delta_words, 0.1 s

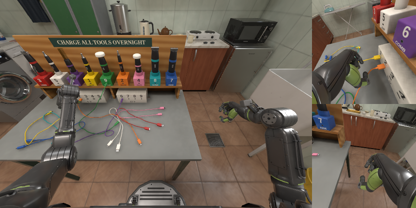R 338 442 345, -42 89 17, 28 -5 96, 17, tips 17 25 107, 17 69 107, 6 44 74, -10 40 66, -21 39 60. L -533 484 470, -9 90 42, 99 3 14, 17, tips 17 -25 106, 17 -69 107, 6 -44 74, -10 -40 65, -21 -39 59. Base. Head 0 46. Camera 556, 0 72 69, 100 0 0

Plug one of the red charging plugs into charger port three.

R right 0 tipaway 0 open 1t500500500i500500500m500500499r500500500l500500499 L right 23 up 14 near 27 cw 6 close 1t500500500i500501500m500500500r500500501l500500500 B500500500 E499500
